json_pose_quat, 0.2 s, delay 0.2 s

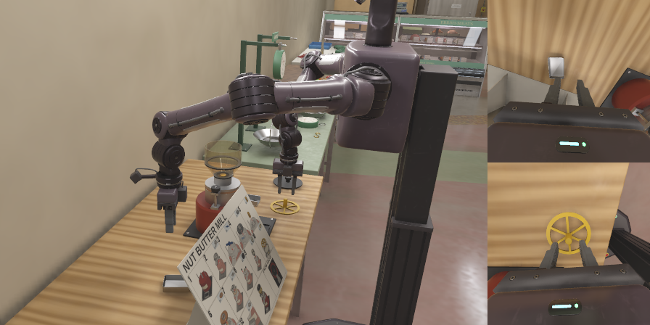R 306 -214 73, 0 0 -100, -100 -10 0, 40. L 542 318 173, 0 0 -100, 25 -97 0, 30. Base. Camera 98 1282 780, 23 -90 -37, -97 -26 3
{"right": {"position": [0.306, -0.214, 0.073], "rotation": [0.001, 0.740, -0.673, 0.000], "gripper": 0.040}, "left": {"position": [0.542, 0.318, 0.173], "rotation": [0.001, 0.992, 0.128, -0.001], "gripper": 0.030}, "base": [0.000, 0.000, 0.000]}

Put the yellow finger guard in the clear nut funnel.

{"right": {"position": [0.306, -0.213, 0.036], "rotation": [0.000, 0.740, -0.672, 0.000]}, "left": {"position": [0.542, 0.318, 0.174]}}
